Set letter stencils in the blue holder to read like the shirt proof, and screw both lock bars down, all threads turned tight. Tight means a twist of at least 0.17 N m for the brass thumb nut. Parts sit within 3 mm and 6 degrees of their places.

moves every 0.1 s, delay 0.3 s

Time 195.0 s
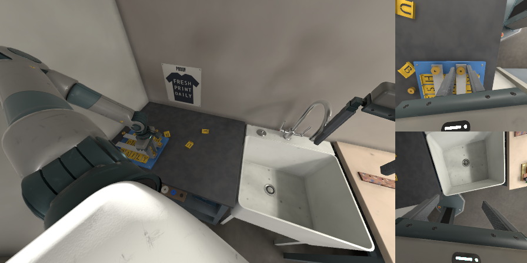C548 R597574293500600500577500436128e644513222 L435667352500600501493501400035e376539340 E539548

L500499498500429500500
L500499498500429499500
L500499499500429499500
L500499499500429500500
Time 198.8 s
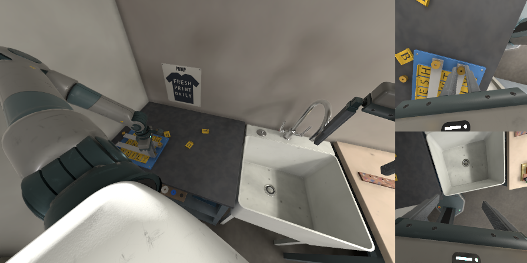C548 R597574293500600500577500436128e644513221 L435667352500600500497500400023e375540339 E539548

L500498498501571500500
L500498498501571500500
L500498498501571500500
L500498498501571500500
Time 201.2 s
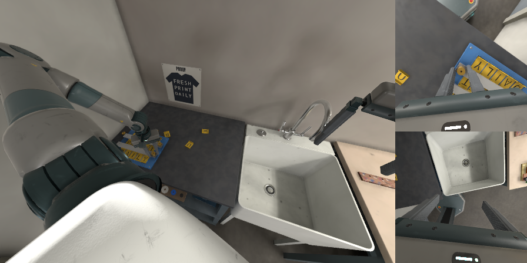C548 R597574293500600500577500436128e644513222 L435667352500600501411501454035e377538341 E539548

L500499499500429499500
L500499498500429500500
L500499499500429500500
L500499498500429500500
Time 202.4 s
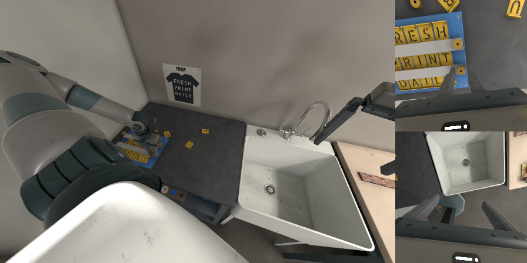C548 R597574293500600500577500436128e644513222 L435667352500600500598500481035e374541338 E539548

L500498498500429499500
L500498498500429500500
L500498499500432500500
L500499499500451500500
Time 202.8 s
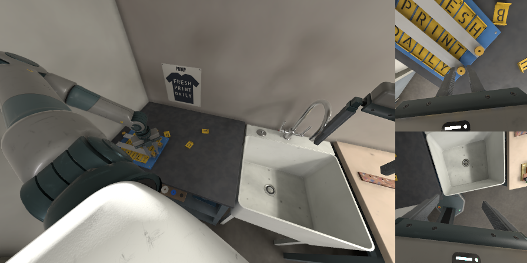C548 R597574293500600500577500436128e644513222 L435667352500600501581499559035e374542338 E539548

L500499499500473500500
hold
L500499498500498500481
hold
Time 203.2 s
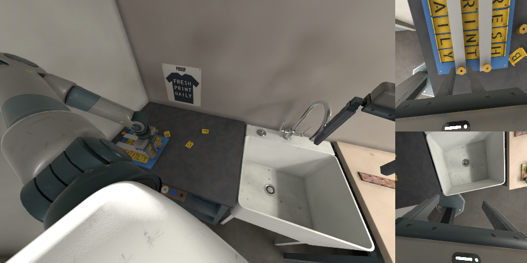C548 R597574293500600500577500436128e644513222 L435666352500600501524499597035e373542337 E539548

hold
hold
hold
L500499498500500500490
hold
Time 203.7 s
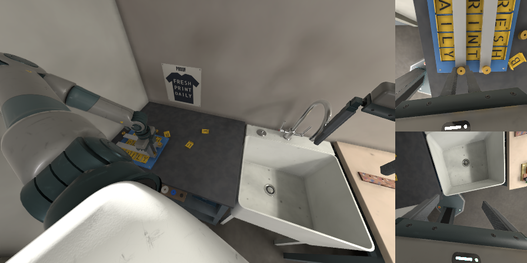C548 R597574293500600500577500436128e644513222 L435666352500600501520499598023e373542337 E539548

hold
L500499498500523500500
L500499498500545500500
L500499498500563501500
L500499498500569501500
L500499498500570501500
L500499498500570501500
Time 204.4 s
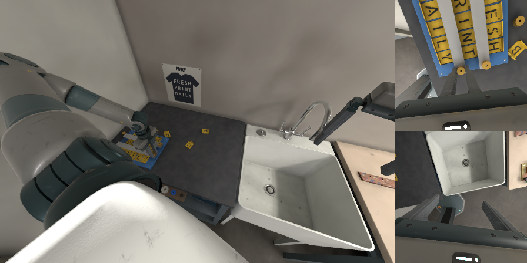C548 R597574293500600500577500436128e644513222 L435666352500600501547499588023e373542337 E539548

L500499498500570501500
L500499498501571501500
L500499498501571501500
L500499498501571501500
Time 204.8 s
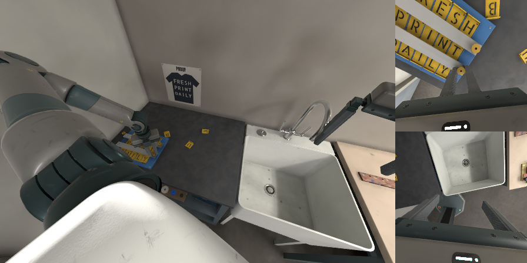C548 R597574293500600500577500436128e644513222 L435667352500600500596499527023e374541338 E539548

L500499498500570501500
L500499498500570501500
L500499498501570501500
L500499498501571501500
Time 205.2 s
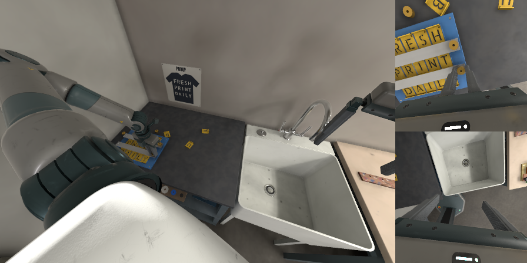C548 R597574293500600500577500436128e644513222 L435667352501600500586500448023e374540338 E539548

L500499498501571501500
L500499498501571501500
L500499498501571501500
L500499498501570501500
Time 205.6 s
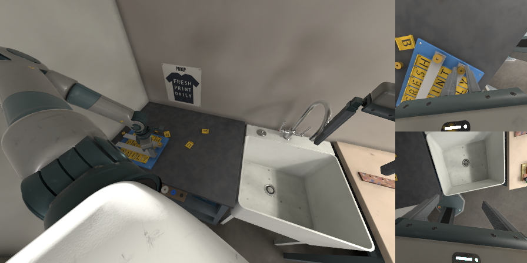C548 R597574293500600500577500436128e644513221 L435667352501600500521500402023e375540339 E539548

L500499498501570500500
L500499498501570500500
L500499498501571500500
L500499498501571500500
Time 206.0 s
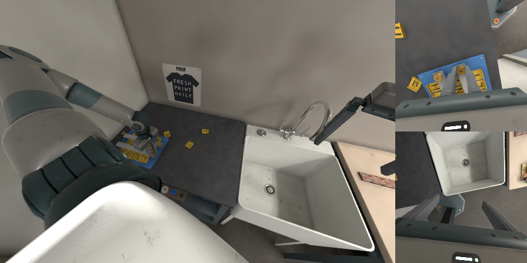C548 R597574293500600500577500436128e644513222 L435667352500600500444500417023e376539340 E539548

L500499498501571500500
L500499498501570500500
L500499498500571500500
L500499498500568501500
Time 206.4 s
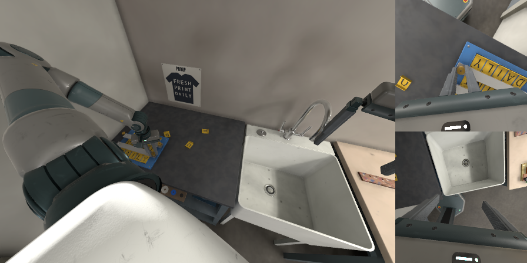C548 R597574293500600500577500436128e644513222 L435667352500600500401500484023e377538341 E539548

L500499499500488500500
L501499499501465500490
L501499499501456499490
hold
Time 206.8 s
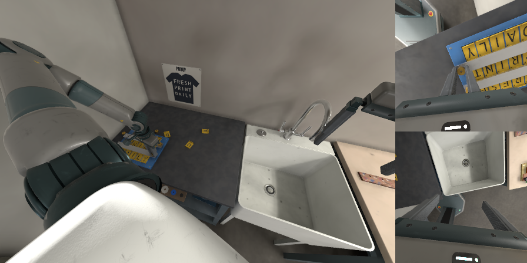C548 R597574293500600500577500436128e644513222 L435667352500600500418500558022e379536342 E539548

hold
L500499499500514500500
L500499500500530500500
L500499500500543500500
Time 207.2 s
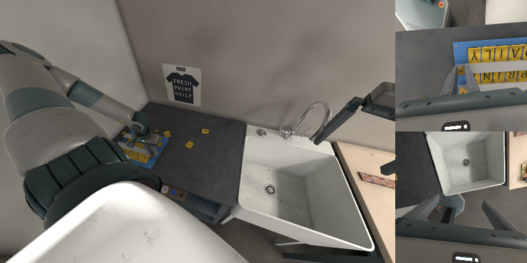C548 R597574293500600500577500436128e644513222 L435667352500600501403500524022e378537342 E539548

L500499499500545500500
L501499499501534500500
hold
L501499499
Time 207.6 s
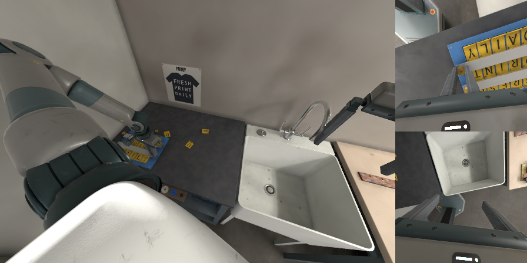C548 R597574293500600500577500436128e644513222 L435667352500600500415500552022e378536342 E539548

hold
hold
L501499499500502500513
hold
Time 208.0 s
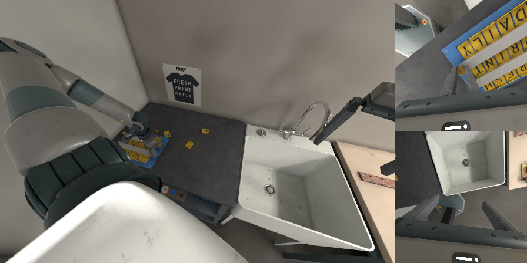C548 R597574293500600500577500436128e644513222 L435667352500600501428500569022e379536343 E539548

L500499499500502500500
hold
hold
hold
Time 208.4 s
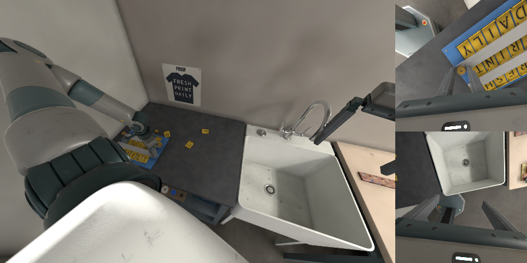C548 R597574293500600500577500436128e644513222 L435667353500600500429500570035e379536343 E539548

hold
L500484498
L500472500500497500500
L499472508500486500500
L497483516500472500503
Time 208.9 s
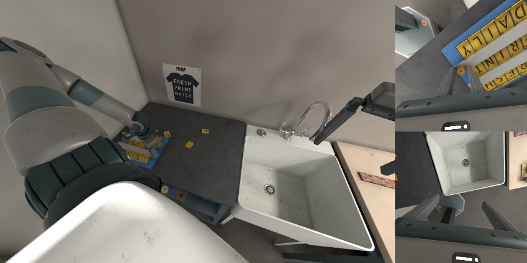C548 R597574293500600500577500436128e644513222 L435667353500600501429500571035e379536343 E539548

L496494521500461500500
L495498523500457500500
L496500522500456499500
L496499523500456499500
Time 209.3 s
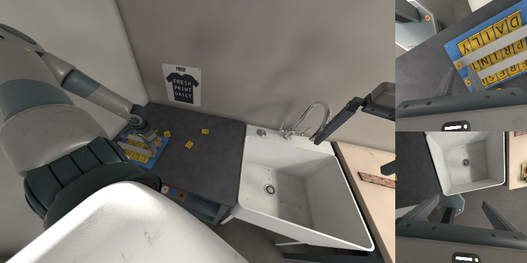C548 R597574293500600500577500436128e644513222 L434659356500600501417500556038e380528342 E539548

L497499523500456500500
L497498524500456500500
L496499525500456500500
L495499527500456500500
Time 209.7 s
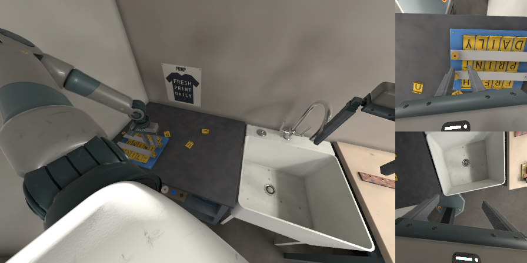C548 R597574293500600500577500436128e644513222 L433659364501600500400501509038e379530341 E539548

L495499527500456500500
L496499527500456500500
L496498526501456500500
L496498526501456500500
